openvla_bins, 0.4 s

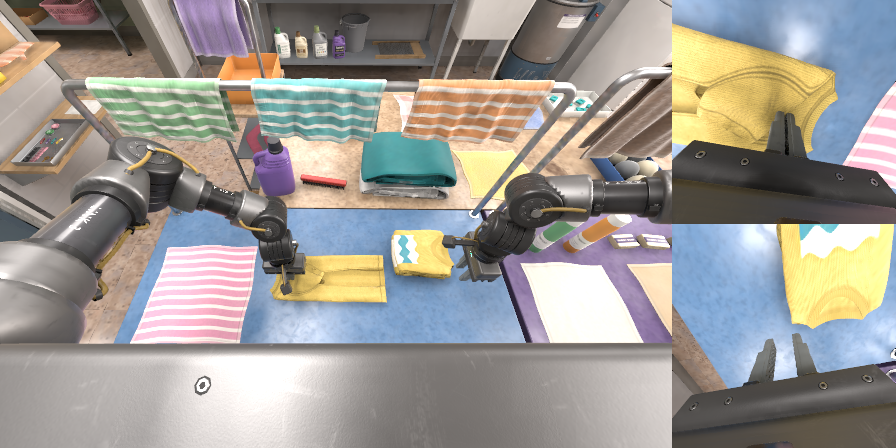R 340 127 681, 1 53 85, 1 -85 53, 24. L -141 160 783, 0 52 85, -100 -1 1, 2. Base. Head 0 58. Camera 1626, 0 -53 -85

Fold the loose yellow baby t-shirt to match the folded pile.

128 128 128 128 128 128 56 129 126 125 128 129 127 58 128 128 128 128 128
